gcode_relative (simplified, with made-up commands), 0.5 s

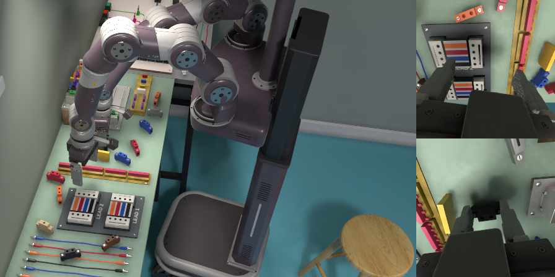R 426 158 47, 0 0 -100, 31 -95 0, 45. L 390 365 122, 1 1 -100, 0 -100 -1, 94. Base. Camera -127 1296 1378, 12 -69 -72, -95 -28 11

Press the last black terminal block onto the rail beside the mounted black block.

T1 G91 G1 X0.2 Y-0.3 Z-2.1 A0.0 B0.0 C0.0 S5.1
